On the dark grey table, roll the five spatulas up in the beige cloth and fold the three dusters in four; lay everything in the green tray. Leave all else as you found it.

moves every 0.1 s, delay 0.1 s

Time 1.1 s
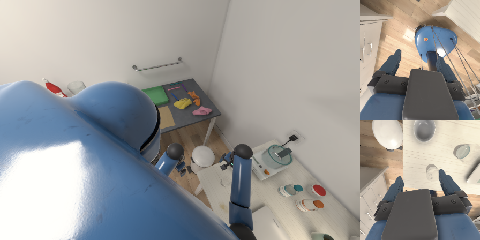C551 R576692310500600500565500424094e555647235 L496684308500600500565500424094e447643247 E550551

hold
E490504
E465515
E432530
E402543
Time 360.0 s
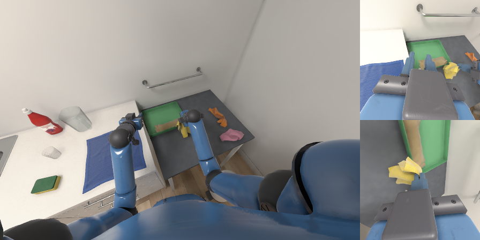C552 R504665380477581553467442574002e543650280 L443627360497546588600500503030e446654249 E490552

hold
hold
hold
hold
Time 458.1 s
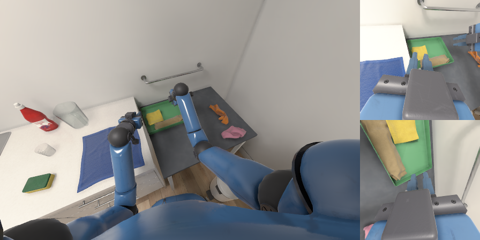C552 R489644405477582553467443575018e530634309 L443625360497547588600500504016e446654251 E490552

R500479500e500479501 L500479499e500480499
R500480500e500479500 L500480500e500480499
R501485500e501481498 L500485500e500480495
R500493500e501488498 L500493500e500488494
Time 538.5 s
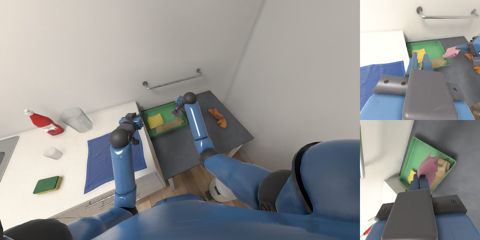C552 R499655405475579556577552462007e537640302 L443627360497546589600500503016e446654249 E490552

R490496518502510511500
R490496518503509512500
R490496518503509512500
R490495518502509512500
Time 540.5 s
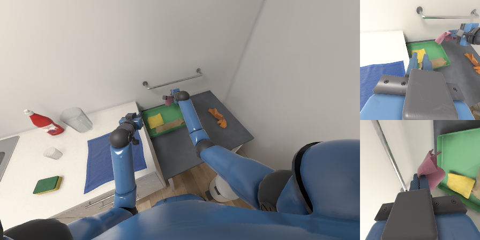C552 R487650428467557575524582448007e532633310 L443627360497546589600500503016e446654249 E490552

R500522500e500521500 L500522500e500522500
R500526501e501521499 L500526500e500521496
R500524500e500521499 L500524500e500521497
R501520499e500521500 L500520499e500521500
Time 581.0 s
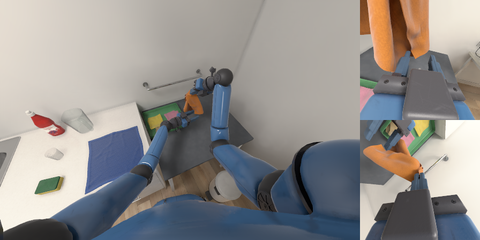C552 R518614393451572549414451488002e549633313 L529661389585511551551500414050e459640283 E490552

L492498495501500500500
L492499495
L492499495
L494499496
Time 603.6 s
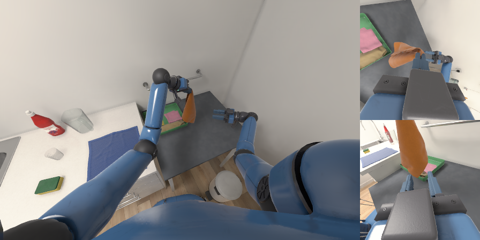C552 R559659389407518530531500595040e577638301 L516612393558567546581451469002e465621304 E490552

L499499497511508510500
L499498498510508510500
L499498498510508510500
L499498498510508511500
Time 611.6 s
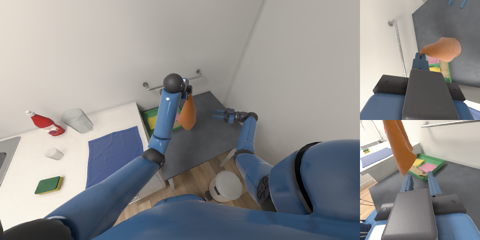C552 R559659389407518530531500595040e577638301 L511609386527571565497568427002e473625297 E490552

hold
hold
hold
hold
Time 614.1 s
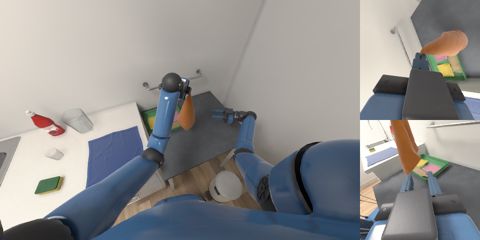C552 R556658387404517524524500597040e576637302 L510609387528571565471571436002e472625298 E490552

R496498496500497501500 L497499501504510509500
R495497496500497500500 L498499501504510509500
R495498496500497500500 L498500502504510509500
R495498497500496500500 L498500502504510509500
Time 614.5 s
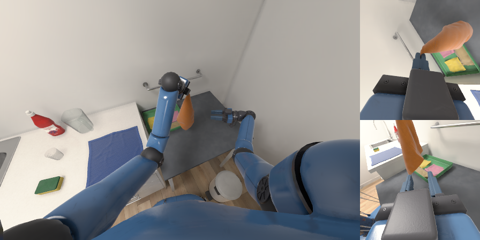C552 R554657385403517520520500598040e576637302 L509609388528571565452569446002e471625298 E490552

R495498497500496501500 L498499502504510508500
R495498496500497501500 L498499502504510508500
R496498496500497500500 L497499502504510509500
R496497496500497500500 L497499502504510509500
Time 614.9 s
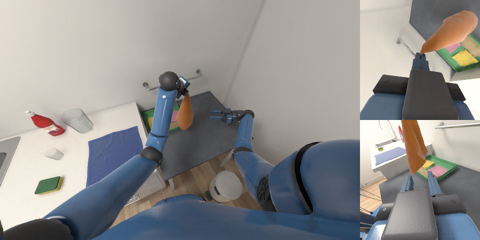C552 R552656384402516515515500599040e575637303 L508609389529570565436565459002e471625299 E490552

R495497496500497500500 L498499501504510509500
R495498496500497501500 L498499501504510509500
R495498496500497501500 L498499502504510508500
R495498497500496500500 L498499502504510508500
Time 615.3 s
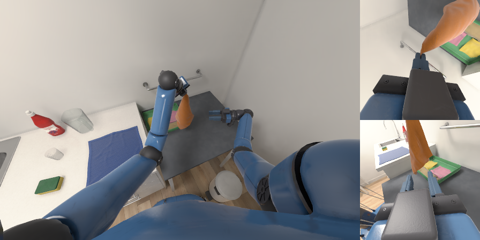C552 R550655382402515510510500599040e575637304 L507609390529571564422557473002e470624299 E490552

R495498497500496500500 L497499502504510509500
R496498496500497501500 L497500502504510509500
R496497496501497501500 L498500502504510509500
R495497496501497500500 L498499501504510509500
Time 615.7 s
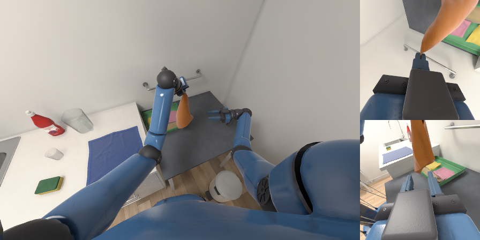C552 R548654381401514505505500600040e574636305 L506609391530571564412547489002e469624300 E490552

R495498496500497500500 L498499501504510508500
R496498496500497500500 L498500502504510508500
R496497497500496501500 L498500502504510509500
R495498497500496501500 L498499502504510508500
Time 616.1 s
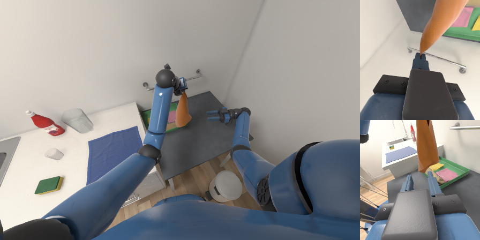C552 R546653379401514500500499600040e573636305 L506609392531571564407535506002e469623301 E490552

R496499497 L498499502503508507500
R497499498500499500500 L498500501502505505500
R499499498500499500500 L499500500501503502500
R500499499
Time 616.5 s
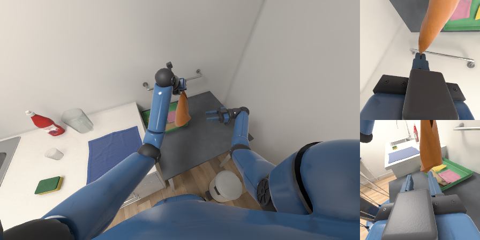C552 R544653378401513497497499600040e573635306 L505609392531571563405526517002e468623301 E490552

L500499499
hold
hold
hold
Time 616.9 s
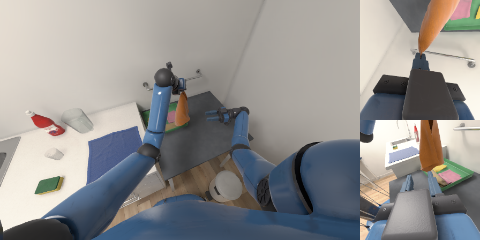C552 R545653378401513497497499600040e573635306 L505608392531571563405526518002e468623301 E490552

hold
hold
hold
hold
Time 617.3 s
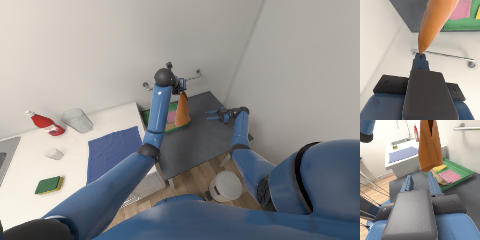C552 R545653378401513497497499600040e573635306 L505608392531571563405526518002e468623301 E490552

hold
hold
hold
hold
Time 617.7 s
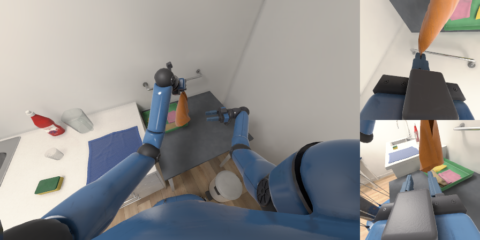C552 R545653378401513497497499600040e573635306 L505608392531571563405526518002e468623301 E490552

hold
hold
hold
hold
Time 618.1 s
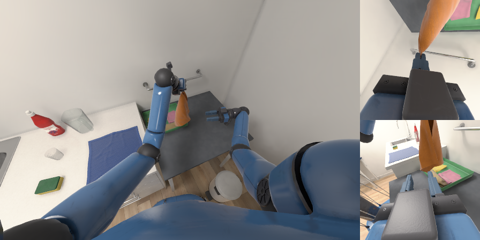C552 R545653378401513497497499600040e573635306 L505608392531571563405526518002e468623301 E490552

hold
hold
hold
L500500499500501499500
L501500498499503496500
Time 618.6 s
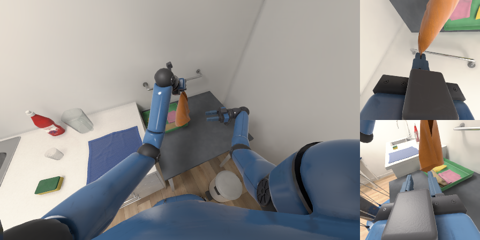C552 R545653378401513497497499600040e573635306 L505608392531571563405526518002e468623301 E490552

L502501497498505493500
L502501496497506491500
L502501496497506490500
L503500496496507491500
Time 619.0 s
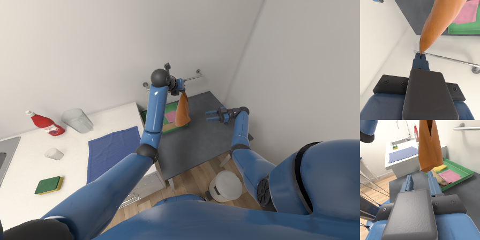C552 R545653378401513497497499600040e573635306 L506609391542569559409535523002e465624301 E490552

L503500496495507491500
L503500496495506491500
L502501496494506491500
L502501496493507492500
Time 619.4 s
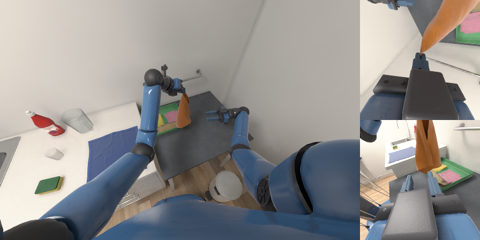C552 R545653378401513497497499600040e573635306 L507609390556566550418549528002e461624302 E490552

L502501496493507492500
L502501496493506493500
L502501496493506493500
L503501496492507494500
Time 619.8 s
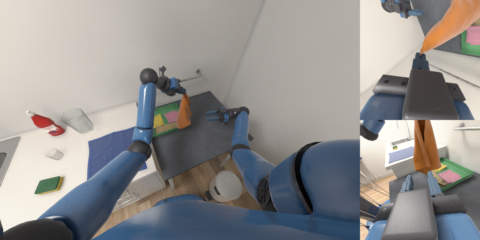C552 R545653378401513497497499600040e573635306 L508610388568563536427561530002e457622305 E490552

L503501496492507494500
L502500496492506494500
L502500496491506495500
L502501496491506496500
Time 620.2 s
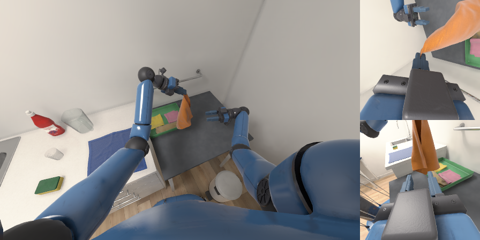C552 R545653378401513497497499600040e573635306 L509611386577560522436572529002e455619307 E490552

L502501496491507497500
L502500497490507497500
L502501497490506497500
L502501496490506498500
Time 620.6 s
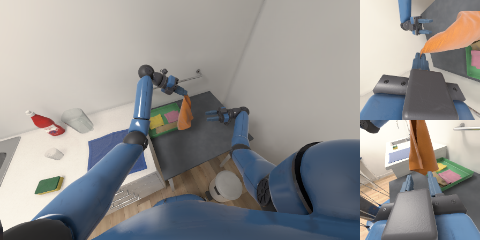C552 R545653378401513497497499600040e573635306 L510611385582558505443579524002e454614312 E490552

L502501496491507498500
L502501496491507499500
L502500497492505499500
L501499498495503499500
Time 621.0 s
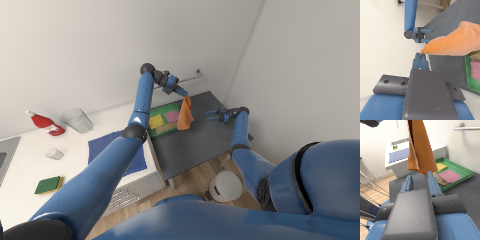C552 R545653378401513497497499600040e573635306 L511612383583555488447583517002e454607316 E490552

L500500499497502500500
L500500499
L500499499500500500500
hold
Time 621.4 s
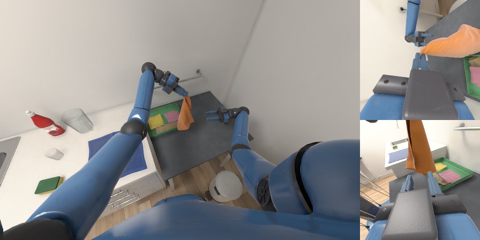C552 R545653378401513497497499600040e573635306 L511612383582554482448584515002e455603317 E490552

L500500500
hold
hold
hold
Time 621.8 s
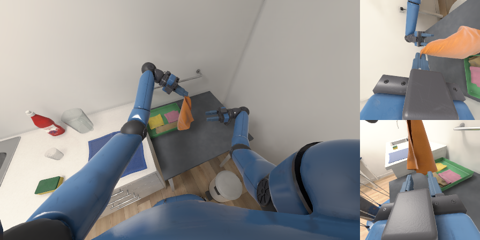C552 R545653378401513497497499600040e573635306 L511612383583554482448584515002e455604317 E490552

hold
hold
hold
hold
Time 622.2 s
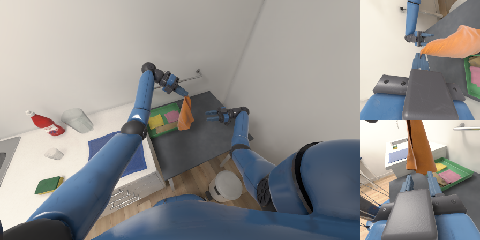C552 R545653378401513497497499600040e573635306 L511612383583554482448584515002e455604317 E490552

hold
hold
hold
hold
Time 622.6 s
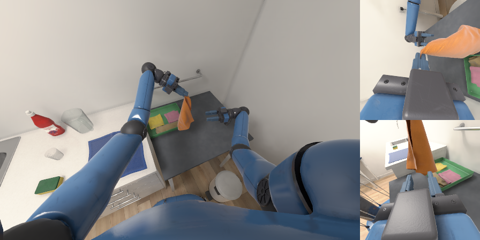C552 R545653378401513497497499600040e573635306 L511612383583554482448584515002e455604317 E490552

hold
hold
hold
R495500498500500498496
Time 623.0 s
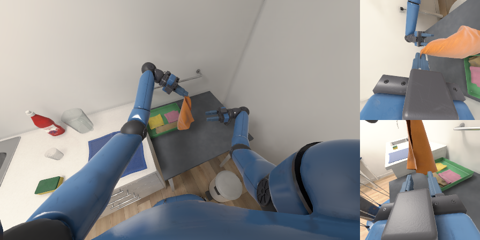C552 R545653378401513497497499600040e573635306 L511612383583554482448584515002e455604317 E490552

R490501496500500495500
R485502494500500493500
R481502493500500491495
R479502493500500490500
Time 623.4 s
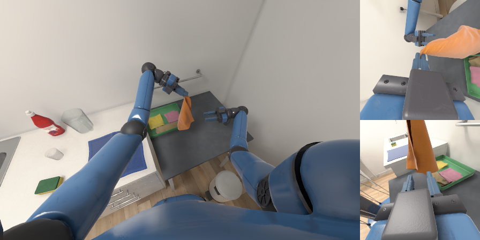C552 R541654377402520497497500600036e570638304 L511612383583554482448584515002e454604317 E490552

R480503493500500490500
R484503494500500492500
R488502496500500495500
R490503497500500497500
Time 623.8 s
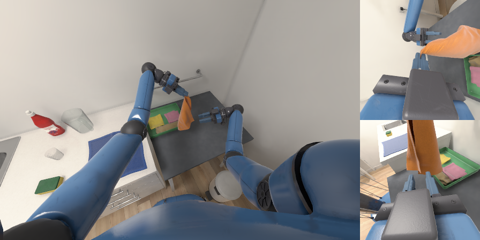C552 R532655374406534497497500600031e565642299 L511612383583554482448584515002e455603317 E490552

R489504498
R487504499
R487504500
R488504499
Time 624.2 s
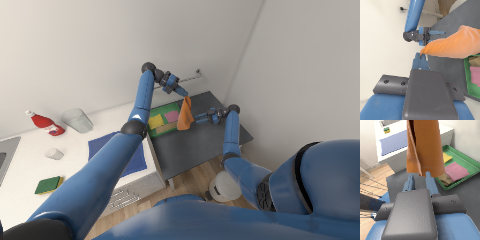C552 R527656373407536497497500600031e563643298 L511612383583554482448584515002e454604317 E490552

R489504499
R490504500
R491503500
R493502499
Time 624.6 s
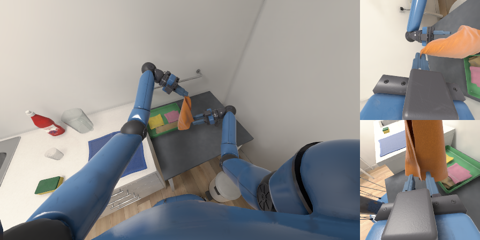C552 R522658373407536497497500600031e561644297 L511612383583554482448584515002e455604317 E490552

R495502499
R497501500
hold
hold
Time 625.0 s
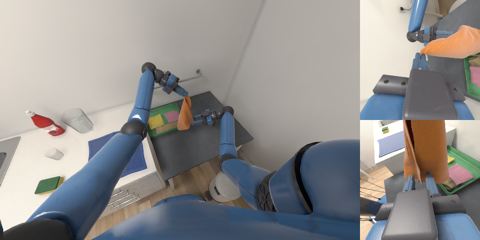C552 R520659373407536497497500600031e560644296 L511612383583554482448584515002e455604317 E490552

hold
hold
R500499499500500500496
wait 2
R500500500
R500500500500500500496
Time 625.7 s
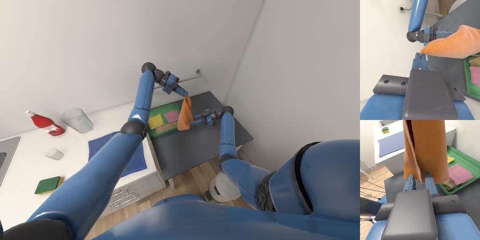C552 R520659373407536497497500600027e560644296 L511612383583554482448584515002e455604317 E490552

R500500500500500500496
R500500500500500500496
R500499500500500500496
R500499500500500500496
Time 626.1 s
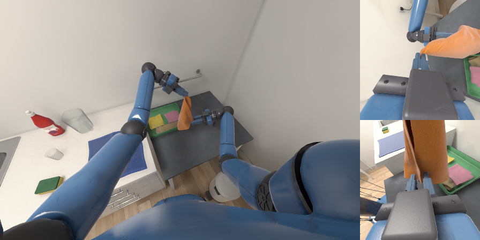C552 R520659373407536497497500600019e560644296 L511612383583554482448584515002e455604317 E490552

R500499499501500500496
R500500499500500500496
R500500500500500500496
R500500500500500500497
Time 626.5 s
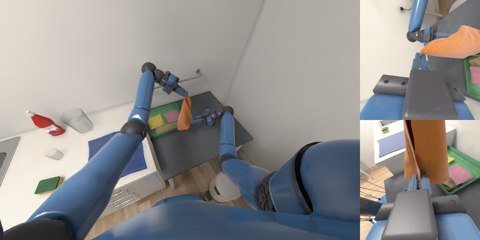C552 R520659373407536497497500600011e560644296 L511612383583554482448584515002e455604317 E490552

R500500500500500500497
hold
R500499499500500500497
hold
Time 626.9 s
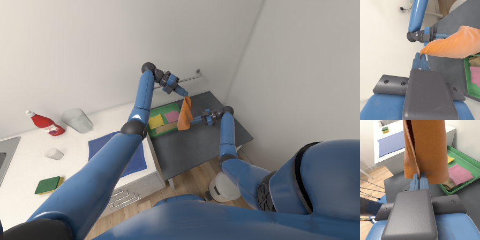C552 R520659373407536497497500600002e560644296 L511612383583554482448584515002e455604317 E490552

hold
R500500500
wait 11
R501499501501500499500 L498500500499497500500
R503498503503499498500 L497501500498494500500
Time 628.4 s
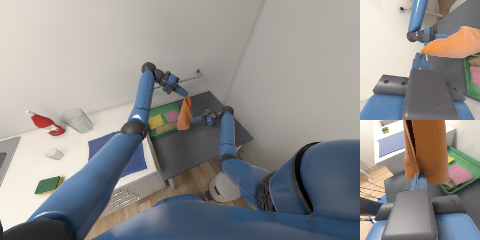C552 R520659373407536497497500600002e560644296 L511612383583554482448584515002e455604317 E490552

R504497506504499497500 L495502500497490500500
R505497507504499495500 L493502500496488501500
R506497508505499494500 L492503500495487501500
R505497508505499495500 L492503501495487501500
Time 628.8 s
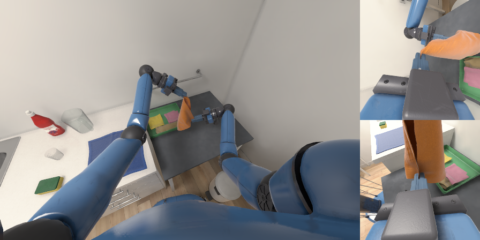C552 R521659375409541498495495600002e560643298 L509613383584554492446584504002e453610314 E490552

R505497508505500495500 L492504501496487501500
R505497507505500495500 L492504500496487501500
R505496507505499495500 L493504499495487501500
R505496507505499495500 L493504499495487501500
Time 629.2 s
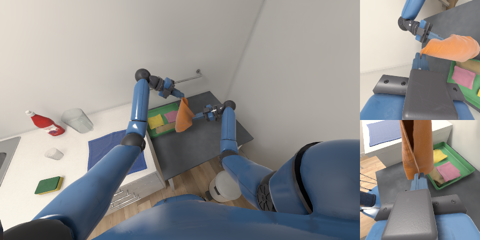C552 R524657379412548500494488599002e561641301 L505614384583555505446583487002e451617309 E490552

R504496507505499495500 L493505500496487501500
R504497507505499495500 L493505499496487501500
R504497507505499495500 L492505499495487501500
R504496507505499495500 L492505499495487501500
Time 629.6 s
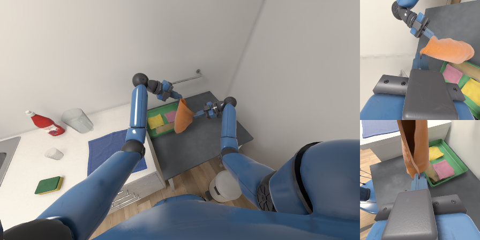C552 R526656382416555503491482598002e561640303 L502617383580557518449581471002e450624304 E490552

R504496506505500495500 L493505499496487502500
R504496506506500495500 L494506498496487502500
R503496506505499495500 L494507498496486501500
R503496506505499495500 L493507498496486501500
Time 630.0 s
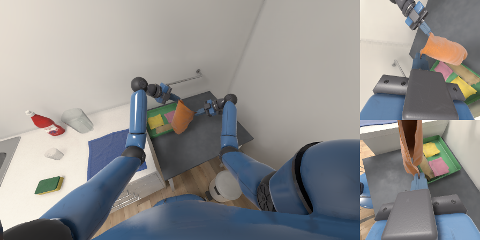C552 R528655385421561507489475596002e561639305 L499619383574561529455577455002e451628300 E490552

R503497506505499494500 L493507497495487501500
R503497506505499495500 L493507497495487501500
R502496505505499495500 L493508497495487501500
R502496505505500495500 L493508497496487501500
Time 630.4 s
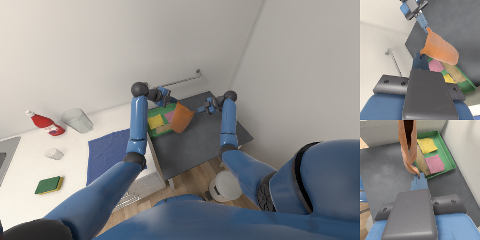C552 R529653388426566510485469594002e560638306 L496622382566564540465573442002e451633295 E490552

R502496505505500495500 L493508497496487502500
R502497504505499495500 L494508496495487502500
R502496504505499495500 L494509496495487501500
R502496505505499495500 L493509496496487501500
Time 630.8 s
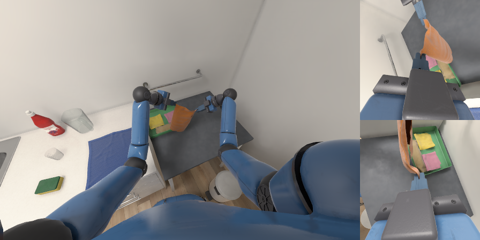C552 R530652390431571515481463591002e560637307 L493626381556568547476568431002e453636291 E490552

R501497504505499495500 L494509496496487501500
R500497503505499495500 L494509496496487501500
R500497503505499495500 L494509495495487501500
R501497503505499495500 L495510495495486501500
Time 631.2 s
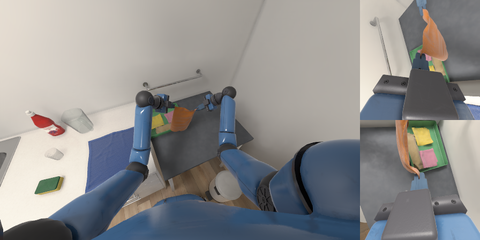C552 R530650392437575519477458588002e559637307 L490630379544572553490563423002e454639287 E490552

R501497503505499495500 L495510495496486502500
R500497503506499495500 L494510495496487502500
R499497503506500495500 L495511494495487501500
R499497503505500494500 L495511494495487501500
